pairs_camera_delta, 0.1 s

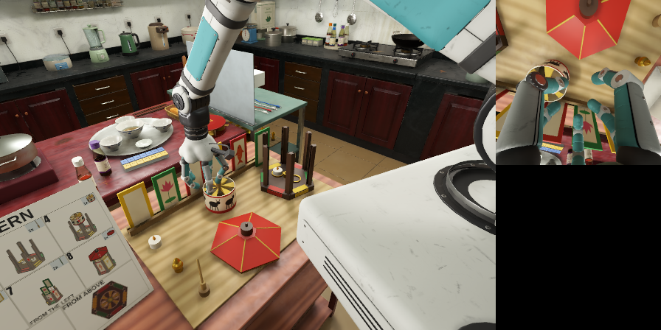R -127 45 784, 3 82 57, -99 8 -7, 54, tips 0 -39 147, 44 -15 147, 14 20 147, -25 34 147, -39 -12 147. Base. Camera 642, -3 -83 -56

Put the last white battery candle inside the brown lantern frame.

position x=-45 y=+44 z=-13 rotation rx=+0.1 ry=+3.8 rz=+2.5 grip=+1 thumb thumb_x=+0 thumb_y=+0 thumb_z=+0 index index_x=+0 index_y=+0 index_z=+0 middle middle_x=+1 middle_y=+0 middle_z=+0 ring ring_x=+1 ring_y=+0 ring_z=+0 little little_x=+0 little_y=+0 little_z=+0 | base forward=+0 left=+0 turn_left=+0.0
